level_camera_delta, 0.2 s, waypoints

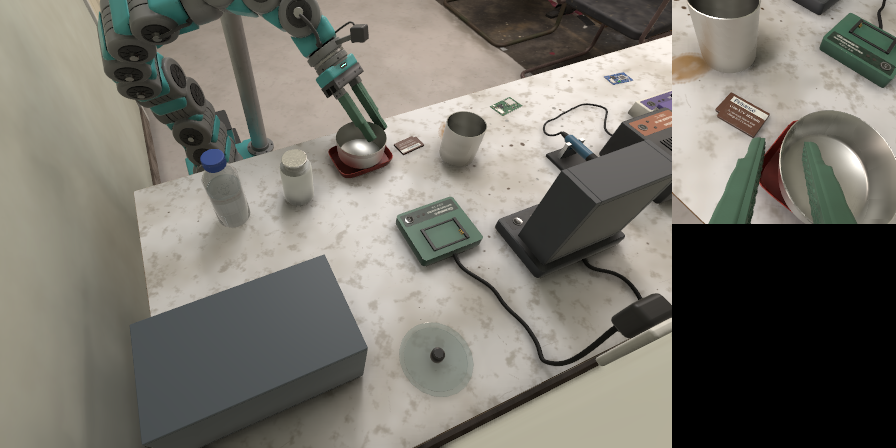R 68 488 568, 56 68 -47, -57 -9 -82, 30. Camera 1334, -1 81 58, 100 1 0

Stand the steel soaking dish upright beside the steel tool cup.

R499500500500500500470
